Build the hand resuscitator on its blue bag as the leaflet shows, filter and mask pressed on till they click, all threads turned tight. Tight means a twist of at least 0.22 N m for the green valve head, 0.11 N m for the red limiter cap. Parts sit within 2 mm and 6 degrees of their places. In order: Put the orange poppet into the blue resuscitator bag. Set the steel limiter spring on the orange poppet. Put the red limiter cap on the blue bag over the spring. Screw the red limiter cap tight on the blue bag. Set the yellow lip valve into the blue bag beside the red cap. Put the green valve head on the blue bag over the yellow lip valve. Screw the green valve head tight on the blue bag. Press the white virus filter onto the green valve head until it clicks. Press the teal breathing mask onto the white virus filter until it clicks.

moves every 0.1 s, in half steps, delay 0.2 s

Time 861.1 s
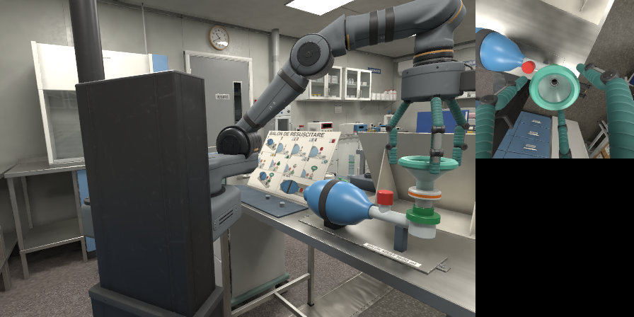C508 R598524380501600499600499506116e546463407

hold
R500482500503500503500
R498460501
R494444502499500496500
R485438507494500487500
R476444515488500476500
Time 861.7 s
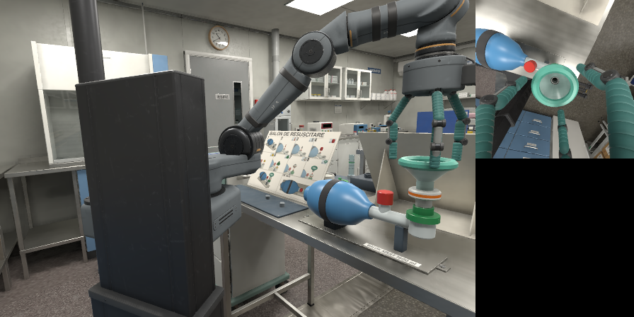C508 R597517380501600500600499506116e546460406

R471456516484500471500
R468466518484500471500
R467474517487500475500
R467482514492500484500
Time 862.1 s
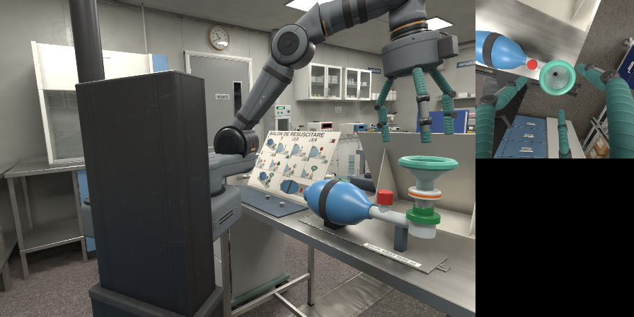C508 R591507383521597490598480508116e527453418

R469486513494500489500
R484492508
hold
hold
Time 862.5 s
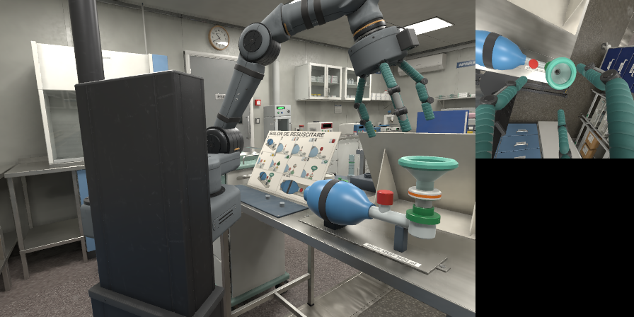C508 R585504386531594485595471509116e514449425

hold
hold
hold
hold
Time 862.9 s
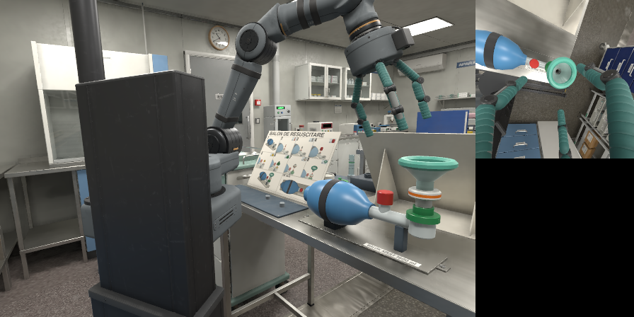C508 R586504386530594485595471509116e514449425

hold
hold
hold
hold
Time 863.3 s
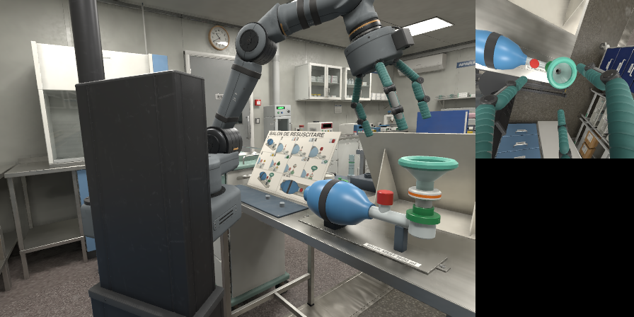C508 R586504386530594485595471509116e514449425

hold
hold
hold
hold
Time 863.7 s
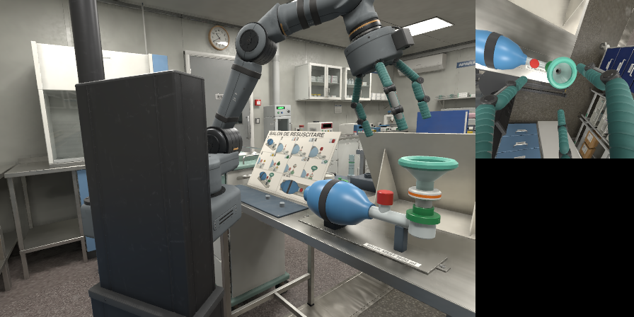C508 R586504386530594485595471509116e514449425

done
